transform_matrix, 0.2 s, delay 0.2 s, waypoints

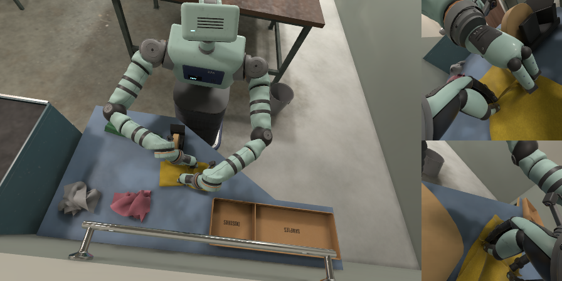R 528 -1 14, 0 0 -100, 1 100 0, 0, tips 13 36 102, 18 48 104, 3 48 103. L 603 -2 13, -7 0 -100, 0 100 0, 1, tips 13 -35 102, 17 -49 104, 4 -49 104. Base. Camera 810 32 875, -44 5 -90, -11 99 11
right matrix: -1.000 0.010 0.001 0.528 0.010 1.000 -0.004 -0.001 -0.001 -0.004 -1.000 0.014; gripper: 0.000; thumb: 0.013 0.036 0.102; index: 0.018 0.048 0.104; middle: 0.003 0.048 0.103
left matrix: -0.997 0.001 -0.074 0.603 0.001 1.000 -0.003 -0.002 0.074 -0.003 -0.997 0.013; gripper: 0.001; thumb: 0.013 -0.035 0.102; index: 0.017 -0.049 0.104; middle: 0.004 -0.049 0.104
base: 0.000 0.000 0.000

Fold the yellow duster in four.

right matrix: -1.000 0.009 0.002 0.528 0.009 1.000 -0.005 0.000 -0.002 -0.005 -1.000 0.039; thumb: 0.014 0.042 0.100; index: 0.017 0.043 0.102; middle: 0.003 0.047 0.103
left matrix: -0.997 0.001 -0.074 0.603 0.001 1.000 -0.003 -0.001 0.074 -0.003 -0.997 0.038; gripper: 0.000; thumb: 0.014 -0.043 0.100; index: 0.018 -0.045 0.103; middle: 0.004 -0.047 0.103
base: 0.001 0.001 0.000
